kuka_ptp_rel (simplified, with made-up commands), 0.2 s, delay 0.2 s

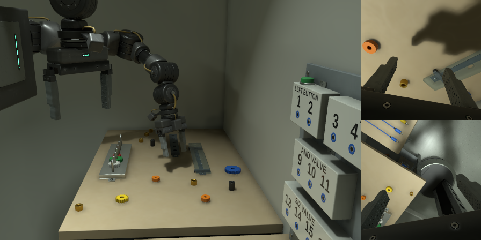R joints 131 33 -113 128 -70 28 -141, 419 -222 356, 0 0 -100, -59 -80 0, 110. L joints 85 41 -108 92 -54 -5 94, 570 278 78, 16 -17 -97, 72 70 0, 74. Torso joints 835. Base. Camera 654 -881 517, -5 96 -27, 100 6 0

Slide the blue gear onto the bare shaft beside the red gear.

L: PTP_REL {A1 -2.21, A2 -4.12, A3 2.33, A4 -10.31, A5 1.91, A6 -0.76, A7 3.83}
